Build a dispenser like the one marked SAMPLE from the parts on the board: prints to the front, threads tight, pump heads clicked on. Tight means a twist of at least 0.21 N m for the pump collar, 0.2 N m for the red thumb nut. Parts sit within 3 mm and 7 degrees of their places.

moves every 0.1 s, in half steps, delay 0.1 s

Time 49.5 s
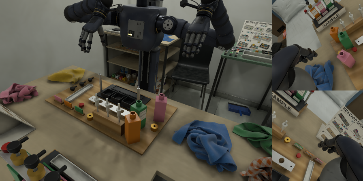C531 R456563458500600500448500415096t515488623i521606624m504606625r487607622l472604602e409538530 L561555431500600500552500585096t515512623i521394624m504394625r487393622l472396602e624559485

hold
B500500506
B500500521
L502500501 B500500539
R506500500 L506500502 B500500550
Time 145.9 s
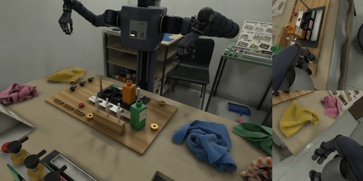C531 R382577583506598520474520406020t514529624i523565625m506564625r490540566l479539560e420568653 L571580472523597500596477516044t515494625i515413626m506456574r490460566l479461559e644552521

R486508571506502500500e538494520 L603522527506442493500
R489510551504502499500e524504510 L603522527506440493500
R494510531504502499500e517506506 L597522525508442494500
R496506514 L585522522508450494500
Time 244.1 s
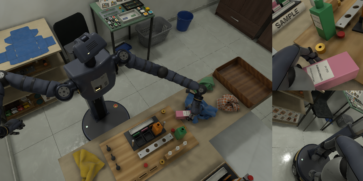C557 R323760348500600500506500600020t514529624i523565625m506564625r490540566l479539560e317696398 L600801395468595500500500600068t515494624i524412626m506412625r490460567l479461560e554759463

hold
hold
Lt500499500i500501500m500502500
Lt500496500i500504500m500505500
Li500504500
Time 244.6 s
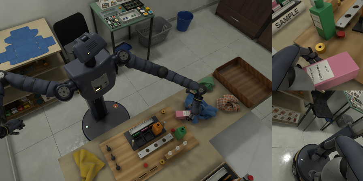C557 R323760348500600500506500600020t514529624i523565625m506564625r490540566l479539560e317696398 L600802395468595500500500600066t515494624i524413625m506413625r490460567l479461560e554759463

Lt500496500i500505500m500505500
Lt500496500i500505500m500505500
Lt500496500i500505500m500505500
Lt500496500i500505500m500505500
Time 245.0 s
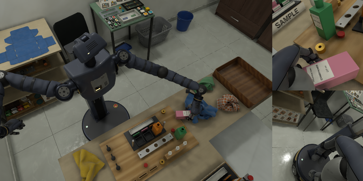C557 R323760348500600500506500600020t514529624i523565625m506564625r490540566l479539560e317696398 L600802395468595500500500600056t515490625i523418626m506419625r490460567l479461560e554759463

Lt500496500i500505500m500505500
Lt500496500i500505500m500505500
Lt500501500i500502500m501500500
Lt501489498i500505499m500505498r500500499l500500499
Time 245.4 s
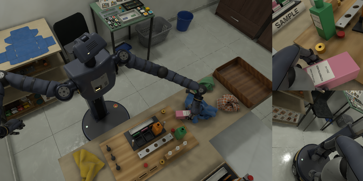C557 R323760348500600500506500600020t514529624i523565625m506564625r490540566l479539560e317696398 L600802395468595500500500600048t515487625i524424626m506424626r490460567l479461560e554759463

Lt502473494i499511497m500512496r500500497l500500497
Lt503460489i498518496m499518494l501500497
Lt503461489i498519496m499519494r500500497
Lt503460487i498521495m499521493r500500497l501499497
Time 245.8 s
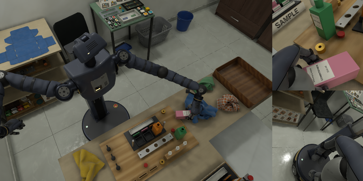C557 R323760348500600500506500600020t514529624i523565625m506564625r490540566l479539560e317696398 L600802395468595500500500600044t515484624i524425625m506425625r490460564l479461557e554759463

Lr500500497
Lr500500497l500500498
Lr500500497l500500498
hold
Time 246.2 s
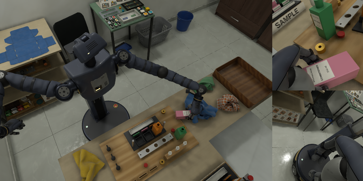C557 R323760348500600500506500600020t514529624i523565625m506564625r490540566l479539560e317696398 L600802395468595500500500600044t515483624i523425625m506425625r490460560l479460554e554759463

Lr500499497l500499498
hold
hold
L500494500r499499499l500499499
L498486500500502498500
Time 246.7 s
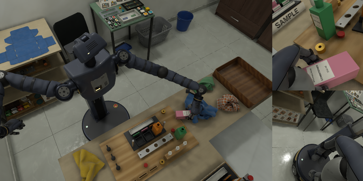C557 R323760348500600500506500600020t514529624i523565625m506564625r490540566l479539560e317696398 L600802395468595500500500600044t515483624i523425625m506425625r491459557l479459552e554759463

L496476501496506493500
L492466500493508487500r500498499
L484458499490512482500e499502545
L473452499485516474500
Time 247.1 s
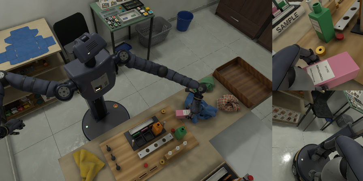C557 R323760348500600500506500600020t514529624i523565625m506564625r490540566l479539560e317696398 L599797395473596499504502600044t515483624i523425625m506425625r490458556l478458551e554760466

L465454499481520467500
L456458496478524463500
L452466495478526462500
L450472496478526462500
